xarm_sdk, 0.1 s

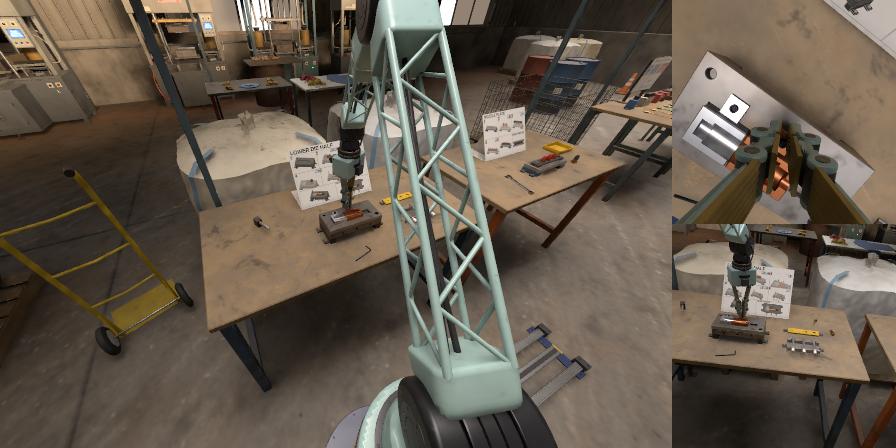R 828 -247 117, 0 0 -100, 47 -88 0, 8. Base. Camera 56 174 775, 67 -32 -67, -43 -90 0
arm.set_servo_cartesian([827.8, -247.0, 116.5, 180.0, -0.1, 28.2])
arm.set_gripper_position(40)
base.move(0.0, 0.0, 0.0)

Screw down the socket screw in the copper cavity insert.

arm.set_servo_cartesian([828.3, -250.6, 116.5, 180.0, -0.1, 8.2])
arm.set_gripper_position(0)
base.move(0.0, 0.1, 0.0)
